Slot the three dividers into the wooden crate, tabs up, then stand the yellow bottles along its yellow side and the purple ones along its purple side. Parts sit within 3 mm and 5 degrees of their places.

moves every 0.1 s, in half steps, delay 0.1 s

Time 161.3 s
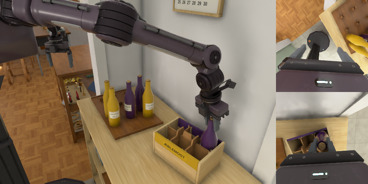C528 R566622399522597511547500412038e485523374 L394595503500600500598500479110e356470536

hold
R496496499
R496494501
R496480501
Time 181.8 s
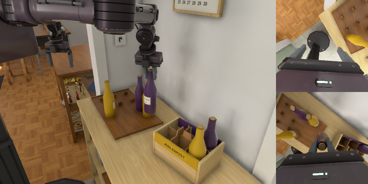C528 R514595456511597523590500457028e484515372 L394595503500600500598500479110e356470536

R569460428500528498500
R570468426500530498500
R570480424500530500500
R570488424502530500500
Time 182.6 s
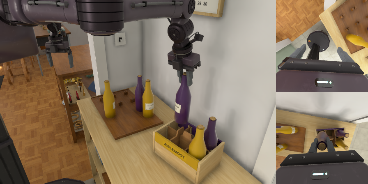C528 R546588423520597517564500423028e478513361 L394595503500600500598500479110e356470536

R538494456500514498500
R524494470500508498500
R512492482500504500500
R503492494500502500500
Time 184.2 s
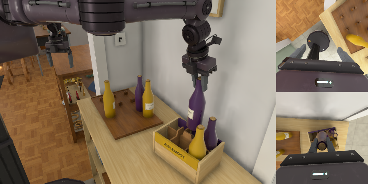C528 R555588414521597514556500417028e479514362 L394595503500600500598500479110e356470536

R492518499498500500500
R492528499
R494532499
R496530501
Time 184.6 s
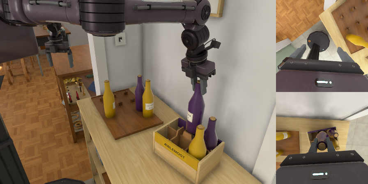C528 R555593414521597514556499417028e479514362 L394595503500600500598500479110e356470536

R496526501
R496532501
R494542499
R494552499
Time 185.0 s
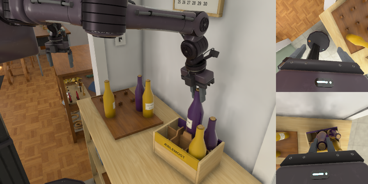C528 R555601414521597514556499417028e480515364 L394595503500600500598500479110e356470536

R496558499
R496560499
R496554499
R494538499
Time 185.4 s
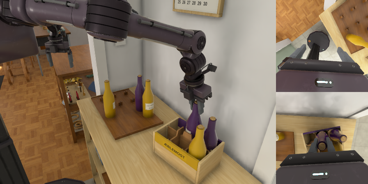C528 R555615414521597514556500417028e482519366 L394595503500600500598500479110e356470536

R494522499
R494506499
hold
hold
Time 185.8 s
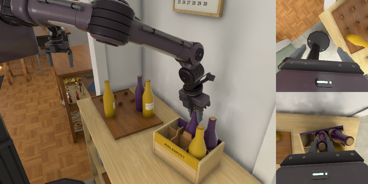C528 R555622414521597514556499417028e482521369 L394595503500600500598500479110e356470536

hold
hold
R498498500
R500504500500500500525
R498502500
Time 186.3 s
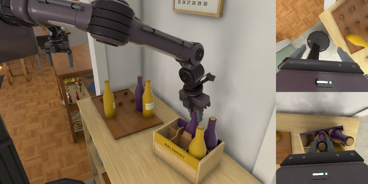C528 R555623414521597514556500417028e483521369 L394595503500600500598500479110e356470536

hold
hold
hold
hold
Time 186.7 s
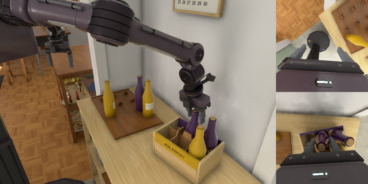C528 R555623414521597514556500417054e483521370 L394595503500600500598500479110e356470536

R496496501
R496480499
R496460501
R496438501
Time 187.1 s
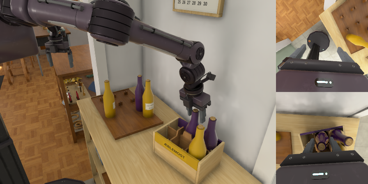C528 R555621414521597514556499417053e483521369 L394595503500600500598500479110e356470536

R494424503
R484436516500496500500
R474456534500492500500
R462476560500486500500
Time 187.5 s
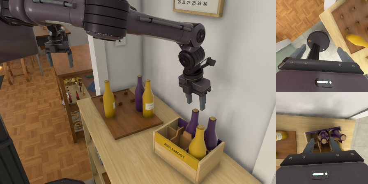C528 R553607416521597514558499419053e481517365 L394595503500600500598500479110e356470536

R451490580500480500500
R444496591500474500500e516500526
R440498593500472500500
R439496595500470500500
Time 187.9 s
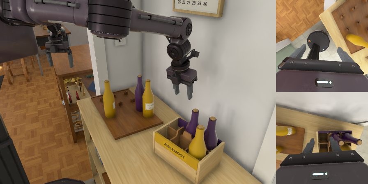C528 R543605434518597517571499429053e482517368 L394595503500600500598500479110e356470536

R436498594500470500500
R439498595502470500500
R439500595502468500500
R438498593500470500500
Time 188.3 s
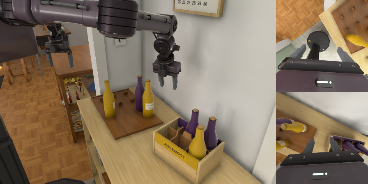C528 R530605455514597522585499447053e486519375 L394595503500600500598500479110e356470536

R438498593500470500500
R440498593500472500500e515506567
R441498587500476500500e514502571
R452496573502482500500
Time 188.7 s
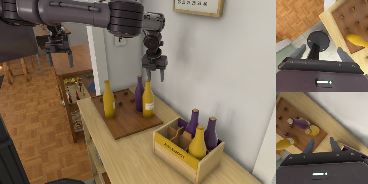C528 R517606476509597524594499467053e489521388 L394595503500600500598500479110e356470536

R461498556502486500500
R473496536500490500500
R483496521
R491496509500498500500
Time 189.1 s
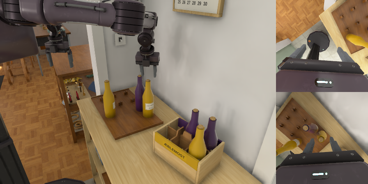C528 R510605487506597525597500476053e491522398 L394595503500600500598500479110e356470536

R496498503
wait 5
R498498498
hold
hold
hold
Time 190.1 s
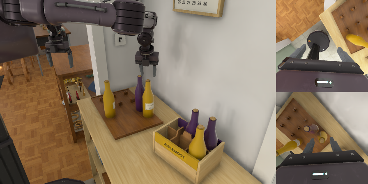C528 R510605487506597525597500477053e491522399 L394595503500600500598500479110e356470536

R498510498
R498522498
R496538499
R496550501
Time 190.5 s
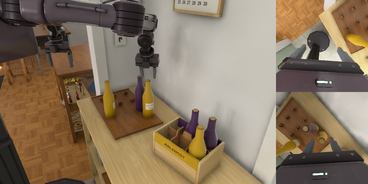C528 R510609487506597525597500477053e491523399 L394595503500600500598500479110e356470536

R498552500
R498546498
R498534498
R496520499
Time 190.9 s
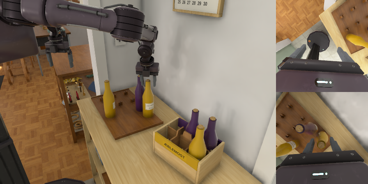C528 R510620487506597525597500477053e490527401 L394595503500600500598500479110e356470536

R496508499
hold
R498498500
R496498501502500500460
R496498501500500500460
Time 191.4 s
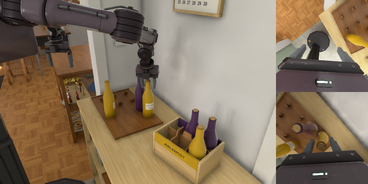C528 R510622487506597525597500477053e490529402 L394595503500600500598500479110e356470536

R498498498500500500460
hold
R498498498500500500460
hold
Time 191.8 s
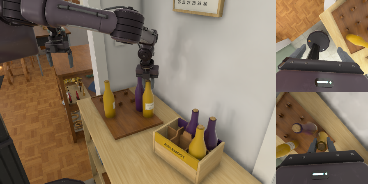C528 R510622487506597525597500477029e490529401 L394595503500600500598500479110e356470536

hold
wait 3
R498480500
R498462498
R501440492502502500500
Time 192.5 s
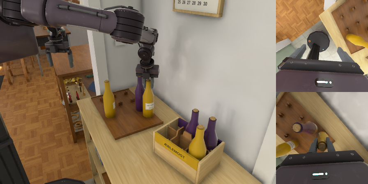C528 R511621487506597525597500477028e490529401 L394595503500600500598500479110e356470536

R504428473500506500500e505466475
R515428449500512498500
R522438426502518498500
R528448409502522500500
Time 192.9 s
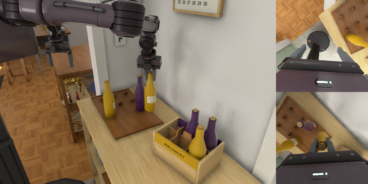C528 R513607479508597524595500470028e490522394 L394595503500600500598500479110e356470536

R531446407500524500500
R531448407500526500500
R530448409500528500500
R529448407500530500500
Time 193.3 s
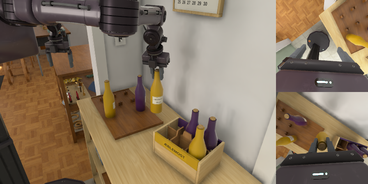C528 R521597458512597523588500453028e486518376 L394595503500600500598500479110e356470536

R529450407500530498500
R531464403500530498500
R534478398500532500500
R534486394500532500500
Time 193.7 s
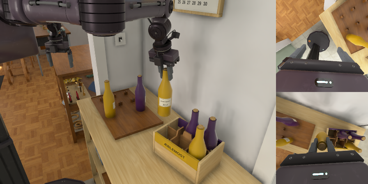C528 R528589437517597519575500434028e479514362 L394595503500600500598500479110e356470536

R534490396500532500500
R532492399500528500500
R529492405500526500500
R525494418498520498500
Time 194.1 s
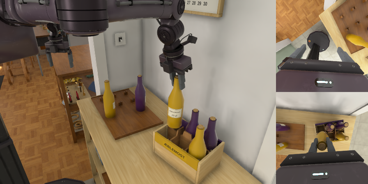C528 R537588415521597516558501418028e471512352 L394595503500600500598500479110e356470536

R517498437498514498500
R510498458500510500500
R505498475500506500500
R499496490
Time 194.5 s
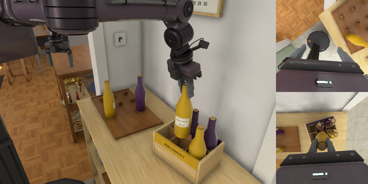C528 R541588402522597513549500413028e467510348 L394595503500600500598500479110e356470536

R495494497
hold
hold
hold
R496510501
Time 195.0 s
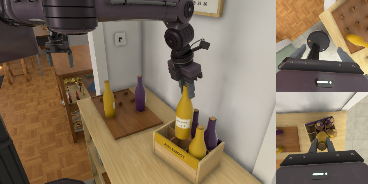C528 R541588401523597512549500413028e467510348 L394595503500600500598500479110e356470536

R494528501
R494536499498500500500
R496534501
R496534501
